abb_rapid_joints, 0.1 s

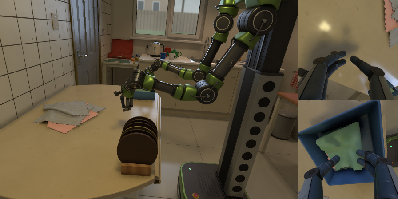R joints 23 9 95 11 -57 166, 583 -415 866, 14 -3 -99, -97 19 -14, 40, tips 0 -29 146, 12 28 147, -12 29 147. L joints 3 20 84 43 -70 125, 666 149 902, 15 -19 -97, 63 -74 24, 10, tips 0 14 146, 12 -13 147, -12 -13 147. Torso joints 656. Base. Camera 490 1120 1342, 4 -93 -36, -100 -6 6
T_ROB_R: MoveAbsJ [23.5,9.0,94.8,11.0,-56.7,165.8], vmax, fine, tool0;
T_ROB_R: g_MoveTo 40.2;
T_ROB_R: Set_thumb [0.0,-29.1,145.6];
T_ROB_R: Set_index [11.5,28.0,146.7];
T_ROB_R: Set_middle [-11.5,28.5,146.7];
T_ROB_L: MoveAbsJ [2.6,20.1,83.6,43.1,-70.2,125.0], vmax, fine, tool0;
T_ROB_L: g_MoveTo 9.9;
T_ROB_L: Set_thumb [0.0,13.8,145.5];
T_ROB_L: Set_index [11.5,-13.4,147.1];
T_ROB_L: Set_middle [-11.5,-12.9,146.9];
Set_torso [656.4];
Set_base [0.0,0.0,0.0];

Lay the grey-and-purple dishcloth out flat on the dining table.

T_ROB_R: MoveAbsJ [24.4,9.7,98.1,14.5,-61.8,161.4], vmax, fine, tool0;
T_ROB_R: g_MoveTo 40.1;
T_ROB_R: Set_thumb [0.0,-29.0,145.7];
T_ROB_R: Set_index [11.5,27.8,146.7];
T_ROB_R: Set_middle [-11.5,28.3,146.9];
T_ROB_L: g_MoveTo 10.3;
T_ROB_L: Set_thumb [0.0,14.7,145.2];
T_ROB_L: Set_index [11.5,-13.8,147.3];
T_ROB_L: Set_middle [-11.5,-13.5,146.8];
Set_base [-0.1,0.0,0.0];
